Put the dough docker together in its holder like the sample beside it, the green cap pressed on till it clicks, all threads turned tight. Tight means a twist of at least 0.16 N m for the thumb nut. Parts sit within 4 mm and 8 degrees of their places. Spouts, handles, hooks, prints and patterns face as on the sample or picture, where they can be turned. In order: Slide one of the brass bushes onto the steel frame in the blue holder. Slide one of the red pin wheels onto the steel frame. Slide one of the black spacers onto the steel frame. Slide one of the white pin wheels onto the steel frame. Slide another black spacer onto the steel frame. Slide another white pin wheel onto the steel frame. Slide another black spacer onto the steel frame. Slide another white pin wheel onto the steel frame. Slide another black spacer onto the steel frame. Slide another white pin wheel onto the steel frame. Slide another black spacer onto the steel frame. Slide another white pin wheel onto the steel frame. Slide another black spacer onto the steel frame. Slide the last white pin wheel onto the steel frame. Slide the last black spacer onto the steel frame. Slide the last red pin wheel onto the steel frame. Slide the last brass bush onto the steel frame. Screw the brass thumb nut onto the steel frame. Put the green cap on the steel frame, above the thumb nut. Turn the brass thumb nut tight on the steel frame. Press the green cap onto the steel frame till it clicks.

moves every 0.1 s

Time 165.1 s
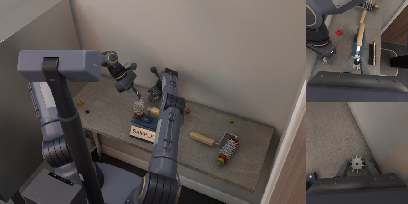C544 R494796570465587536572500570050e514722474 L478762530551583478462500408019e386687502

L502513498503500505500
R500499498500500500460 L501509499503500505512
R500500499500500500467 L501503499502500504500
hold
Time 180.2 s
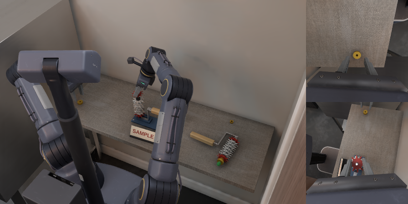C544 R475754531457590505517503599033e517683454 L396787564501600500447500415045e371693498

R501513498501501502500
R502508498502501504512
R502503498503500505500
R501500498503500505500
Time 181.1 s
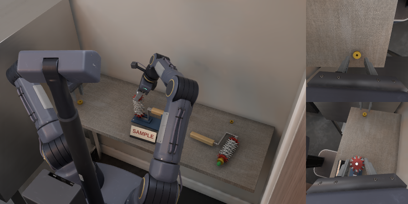C544 R475758531451587509517500599045e522683453 L396787564501600500447500415045e371693498

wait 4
R501500498
hold
hold
hold
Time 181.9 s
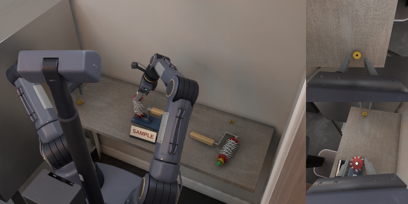C544 R475759531451587509517500599045e522683453 L396787564501600500447500415045e371693498

R506494498e507501499
R514488497e510499496
R530484496500502501500
R544484496500504501488
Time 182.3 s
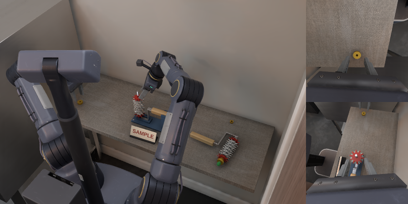C544 R484754530451587509519500598045e526682451 L396787564501600500447500415045e371693498

R557489496500508500500
R561496496500512500500
R564502496500515500500
R564506496500516500500
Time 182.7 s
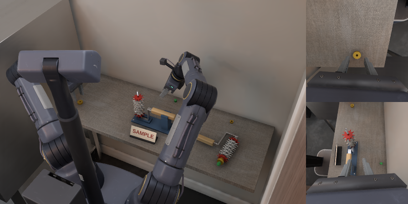C544 R509753528453587518536500593033e535680443 L396787564501600500447500415045e371693498

R564509497500517500500
R564512497500518500500
R562514497500519500500
R562515497500519500500
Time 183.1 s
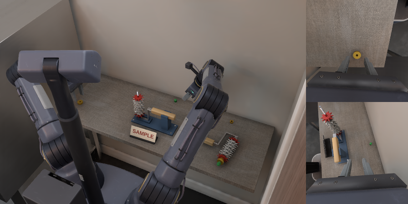C544 R532758526459587528556500583033e543680437 L396787564501600500447500415045e371693498

R562516497500518499500
R562517497500517499500
R563520497501517500500
R561522497501516500500e522520499
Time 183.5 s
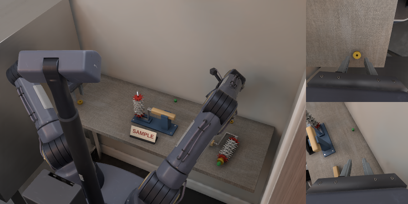C544 R562767524468587539577500563033e550685435 L396787564501600500447500415045e371693498

R559524497500514500500
R557525496500511500500
R549528496
R536527497501502499500
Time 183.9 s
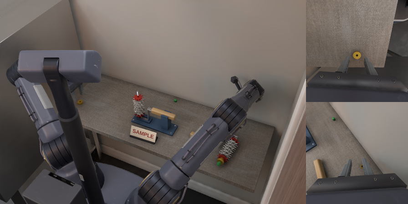C544 R583778523473587542585500553033e559696436 L396787564500600500447500415045e371693498

R523525497
R511520498
R503514498500500500500
R500508499
